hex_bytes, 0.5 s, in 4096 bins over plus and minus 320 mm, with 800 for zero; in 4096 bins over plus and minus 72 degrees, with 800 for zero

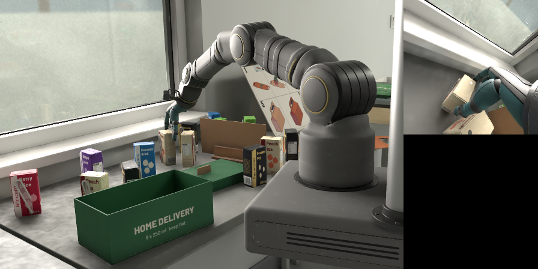R -108 319 1398, -19 98 -8, -37 0 93, 43, tips 13 1 105, 13 77 105, 5 37 63. Base. Camera 408, -1 23 97, 100 4 0

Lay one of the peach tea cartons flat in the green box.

7FA8018168008008008748008118037FF7E37FF800800800800800800
